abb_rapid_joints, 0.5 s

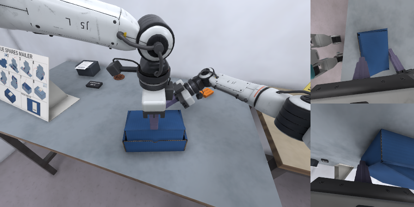R joints 78 20 -91 46 -38 69 -90, 578 -4 870, -14 81 -57, -99 -17 0, 0. L joints 123 11 -112 99 -62 72 -11, 413 3 966, 7 0 -100, 100 1 7, 0. Torso joints 315. Base. Head 0 42. Camera 153 0 1291, 74 0 -67, 0 -100 0
T_ROB_R: MoveAbsJ [78.3,19.8,-91.1,46.1,-37.9,69.5,-89.6], vmax, fine, tool0;
T_ROB_R: g_MoveTo 0.0;
T_ROB_L: MoveAbsJ [123.5,10.7,-112.0,98.7,-62.4,71.9,-11.5], vmax, fine, tool0;
T_ROB_L: g_MoveTo 0.0;
Set_torso [314.8];
Set_base [0.0,0.0,0.0];
Set_head [-0.1,42.0];

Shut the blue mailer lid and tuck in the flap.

T_ROB_R: MoveAbsJ [78.3,19.3,-91.0,45.0,-37.9,70.0,-89.9], vmax, fine, tool0;
T_ROB_L: MoveAbsJ [121.0,9.9,-112.1,93.1,-61.7,73.8,-15.8], vmax, fine, tool0;
Set_base [0.1,0.0,0.0];
